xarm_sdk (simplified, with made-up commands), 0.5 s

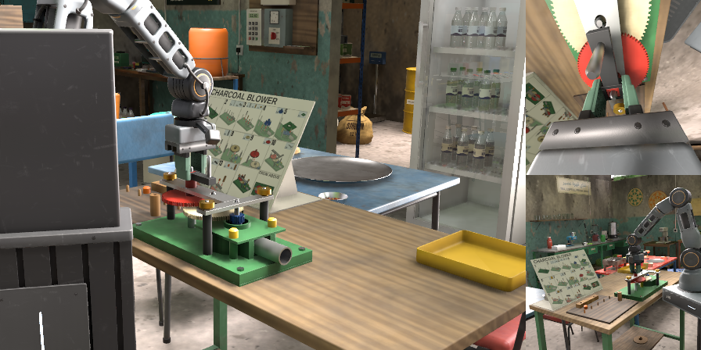R 256 -264 146, 1 1 -100, -50 87 0, 27. Base. Camera -1087 -109 474, 95 -22 -24, -22 -97 1
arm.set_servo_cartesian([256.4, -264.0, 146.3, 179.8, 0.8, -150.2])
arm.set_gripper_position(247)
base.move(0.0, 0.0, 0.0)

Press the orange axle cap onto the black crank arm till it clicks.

arm.set_servo_cartesian([256.8, -263.9, 151.2, 179.9, 0.8, -150.2])
arm.set_gripper_position(383)
base.move(0.0, -0.1, 0.0)
